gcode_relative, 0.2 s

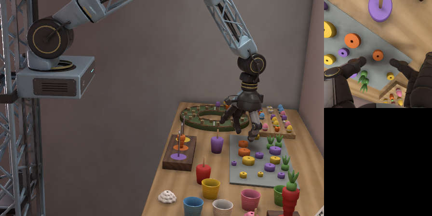R 769 85 61, 0 0 -100, -37 93 0, 63, tips 0 -44 169, 30 125 157, 0 42 171, -30 125 157. Base. Camera 416 -1494 636, 2 96 -29, 100 -1 3

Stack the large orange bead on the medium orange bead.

G91 G1 X-1.3 Y-0.6 Z-9.2 A0.0 B0.0 C0.0 S58.3
M100 (thumb) 0.0 3.3 -5.1
M100 (middle) 0.0 -2.9 -4.9
